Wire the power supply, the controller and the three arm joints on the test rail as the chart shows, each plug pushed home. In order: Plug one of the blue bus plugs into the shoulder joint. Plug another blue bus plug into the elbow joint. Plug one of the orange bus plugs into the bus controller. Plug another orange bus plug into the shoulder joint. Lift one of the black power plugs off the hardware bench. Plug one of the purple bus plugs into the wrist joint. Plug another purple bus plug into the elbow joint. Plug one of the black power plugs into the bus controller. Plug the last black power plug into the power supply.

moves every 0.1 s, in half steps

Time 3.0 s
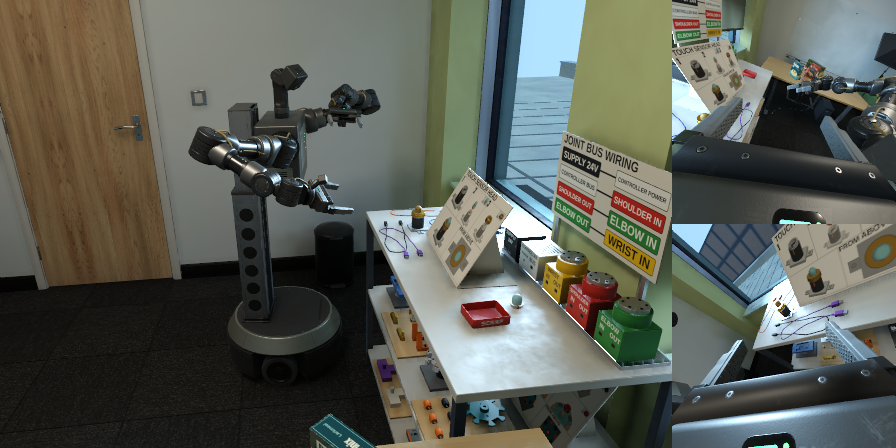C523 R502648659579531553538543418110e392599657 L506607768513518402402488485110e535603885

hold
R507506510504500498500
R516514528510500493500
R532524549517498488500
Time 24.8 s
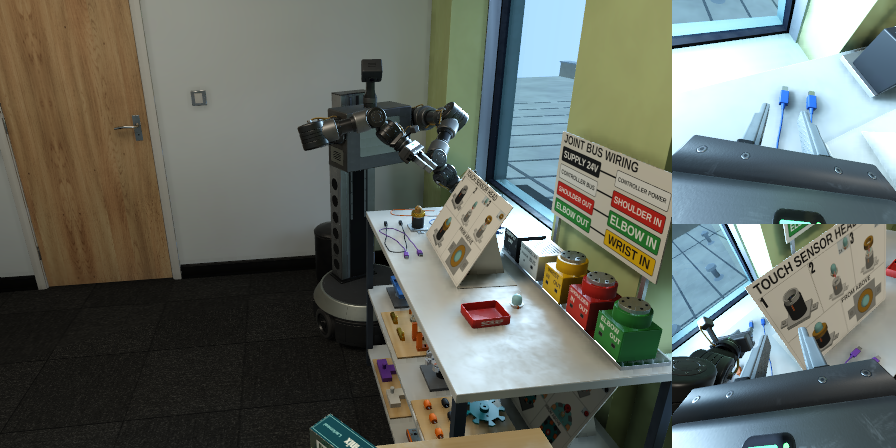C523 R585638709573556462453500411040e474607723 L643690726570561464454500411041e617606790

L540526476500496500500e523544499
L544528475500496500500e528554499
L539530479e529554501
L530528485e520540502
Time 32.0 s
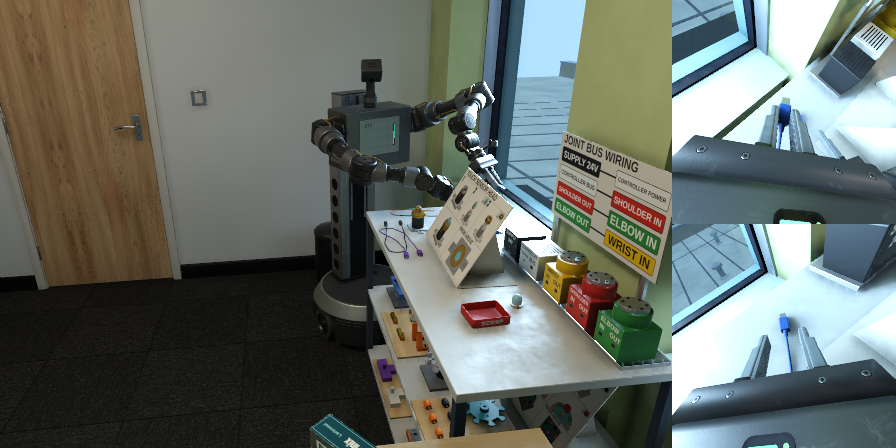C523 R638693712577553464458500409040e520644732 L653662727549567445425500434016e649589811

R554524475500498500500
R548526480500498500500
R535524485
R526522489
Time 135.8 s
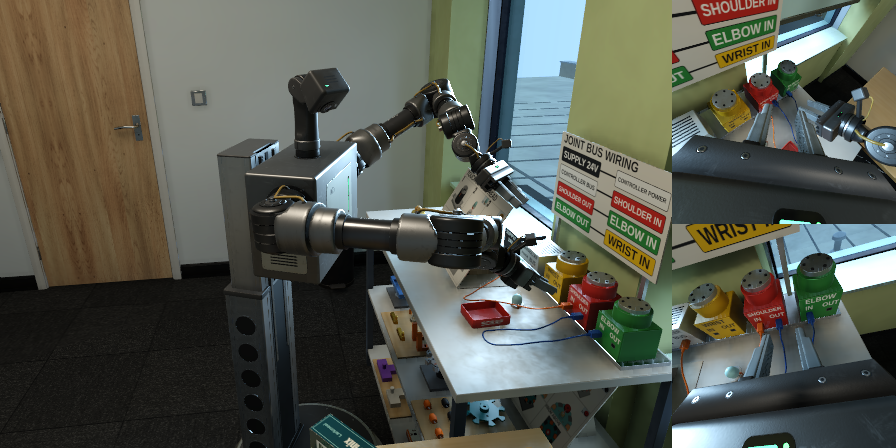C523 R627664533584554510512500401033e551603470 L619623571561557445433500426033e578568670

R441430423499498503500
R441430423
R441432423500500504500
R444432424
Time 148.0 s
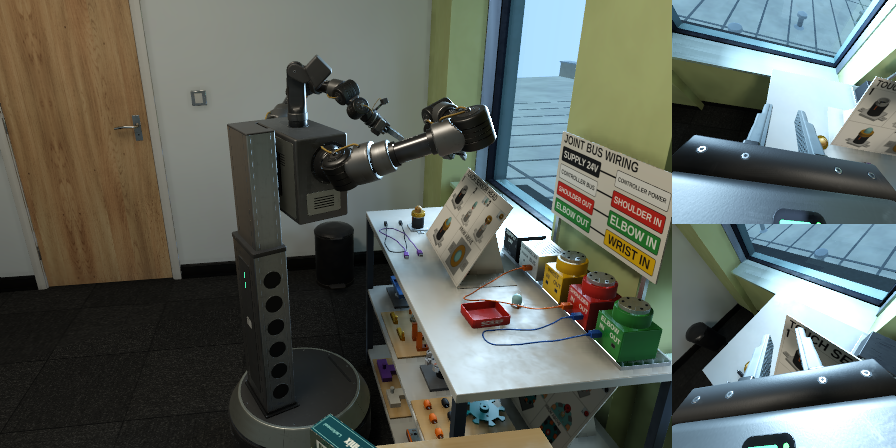C523 R603624693548557567581500442033e586576588 L562623770582558505506500400033e462568809

R456564525498482501500
R445578530496478502500
R434590535497474503500
R432590535499472503503e521564528
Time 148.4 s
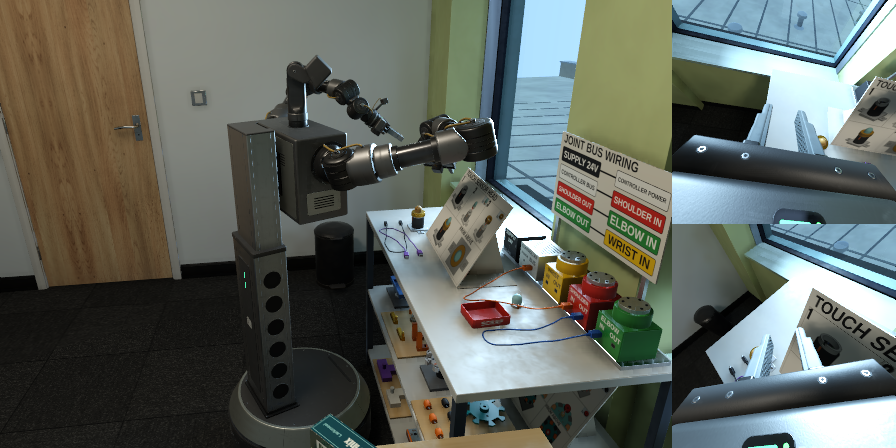C523 R593639699537559571589500454033e591585593 L562623770582558505506500400033e462568809

R430590534498472501500e520568531
R427586533498474501507
R425586532498474501500
R423586533498474501500
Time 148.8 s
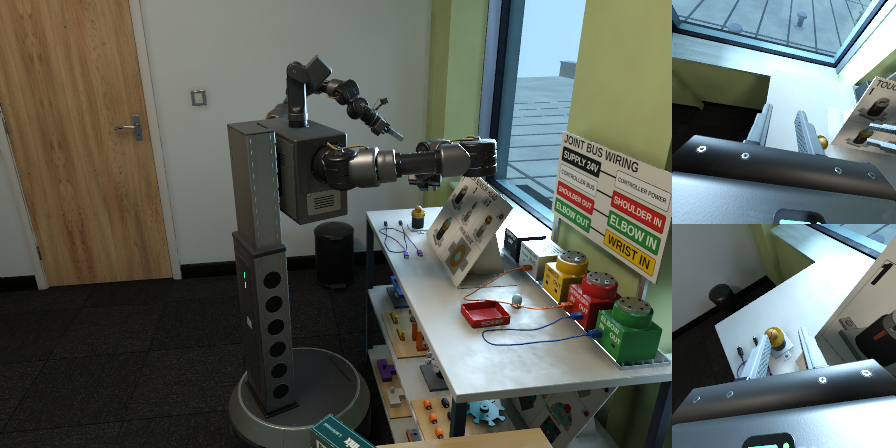C523 R580655705525560576595500469040e594600600 L562623770582558505506500400033e462568809

R420584532498476501500
R420580532498478501500
R418576533498480501500e499582548
R416576533501482502500e494584546
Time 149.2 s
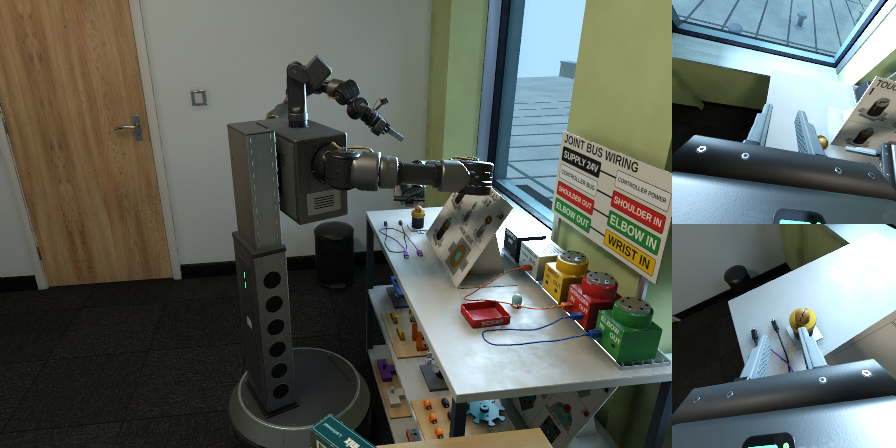C523 R562673713511562578599500487040e595617609 L562623770582558505506500400033e462568809

R416570533501484502500
R423564528500486500500
R439550524502490499500
R457534516
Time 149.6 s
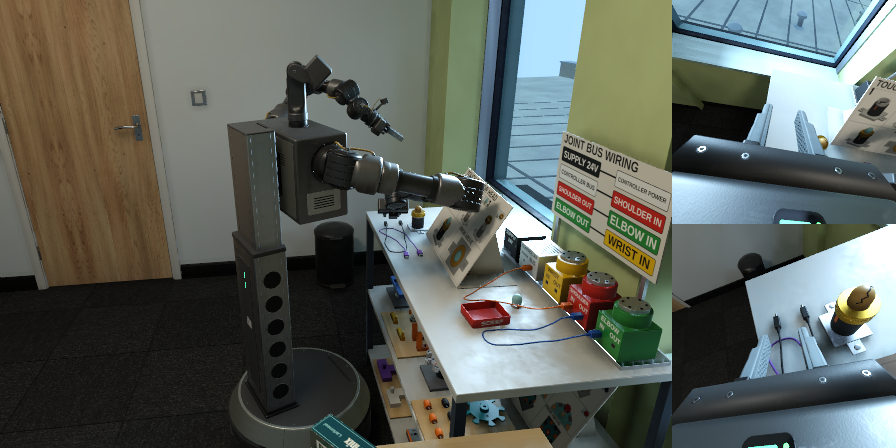C523 R546687719503562579600500496040e592633618 L562623770582558505506500400033e462568809

R478516509500498500500
hold
hold
hold
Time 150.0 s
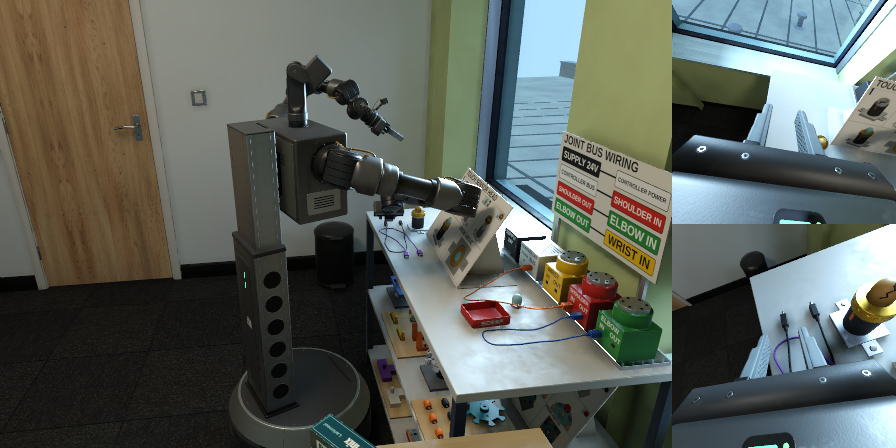C523 R543689720502562579600500497040e591636620 L562623770582558505506500400033e462568809

R500510515500498500500
R502522534500496500500
R501532548500494500500
R502534551500494500500
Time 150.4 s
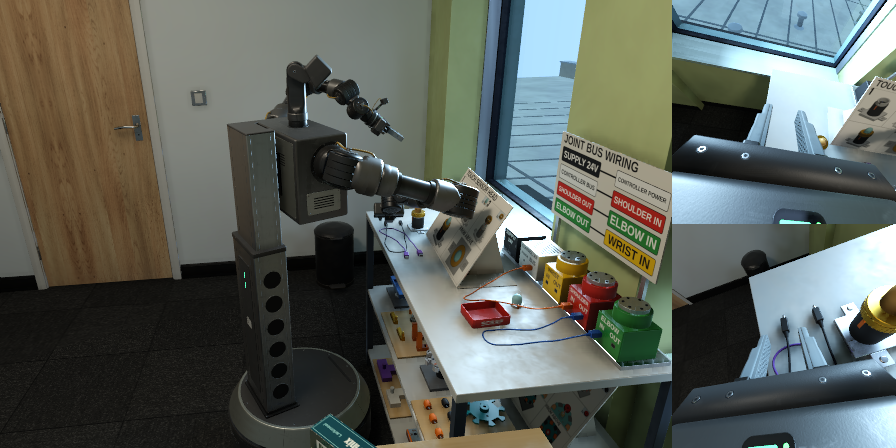C523 R544692724501562578600500499040e589640624 L562622770582558505506500400033e462568809

R499534544
R500530535
R500526526
R500524520
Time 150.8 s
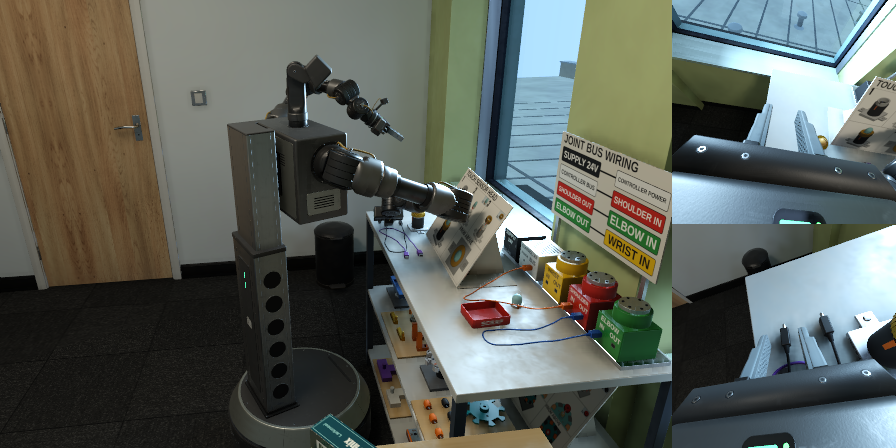C523 R544699734499562578600500501040e586644629 L562623770582558505506500400033e462568809

R501514513
R500506504
hold
R499500498500500500460
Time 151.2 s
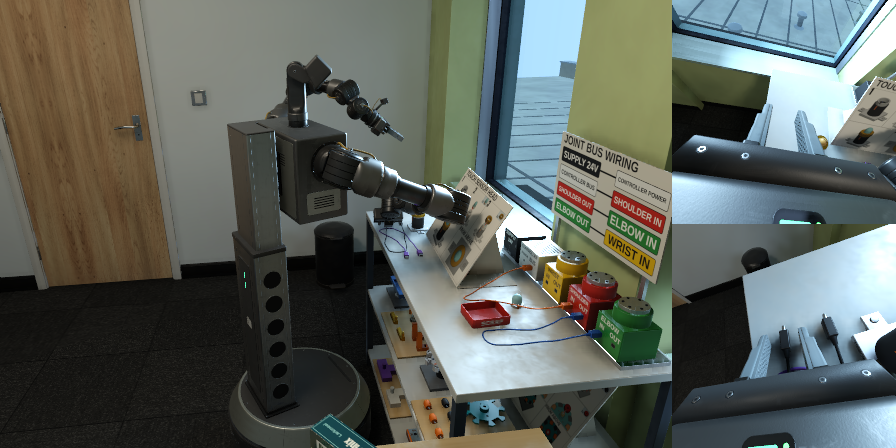C523 R544701735499562578600500501040e586646630 L562623770582558505506500400033e462568809

hold
hold
hold
hold
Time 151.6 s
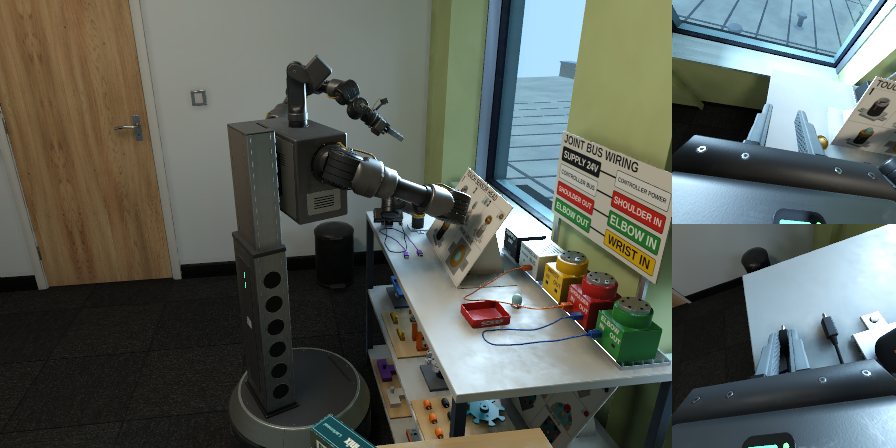C523 R544701735499562578600500501014e586646630 L562623770582558505506500400033e462568809

hold
hold
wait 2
R500482500
R499466498502504499500
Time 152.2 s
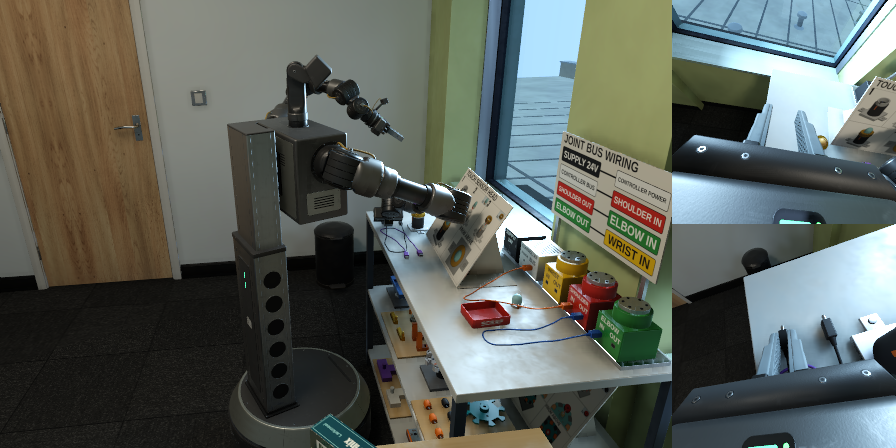C523 R544699735499562579600500501012e586645630 L562623770582558505506500400033e462568809

R499468492502516499500
R496484486500526500500e497502512
R495496483500532500500e491512519
R494500481500536500500
